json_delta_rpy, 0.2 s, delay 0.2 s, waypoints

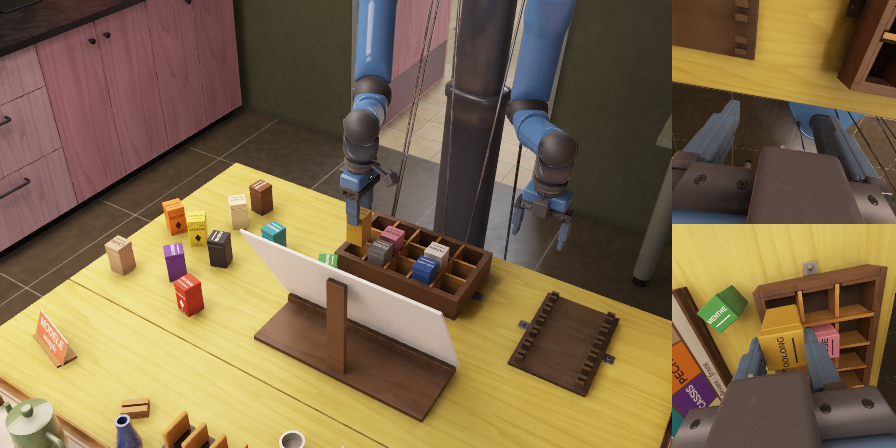R 487 -19 159, 0 0 -100, -100 0 0, 43. L 300 341 127, 0 0 -100, 0 -100 0, 94. Base. Camera 1581 624 1074, -67 -43 -60, -54 84 0

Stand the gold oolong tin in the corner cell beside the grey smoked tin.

{"right": {"position": {"x": 0.2, "y": 0.1, "z": -34.3}, "rotation": {"roll": 0.3, "pitch": -0.4, "yaw": 0.2}, "grip": 0.36}, "left": {"position": {"x": 0.2, "y": 0.2, "z": 0.1}, "rotation": {"roll": 0.2, "pitch": -0.2, "yaw": -0.1}}, "base": {"forward": 0.0, "left": 0.1, "turn_left": 0.0}}
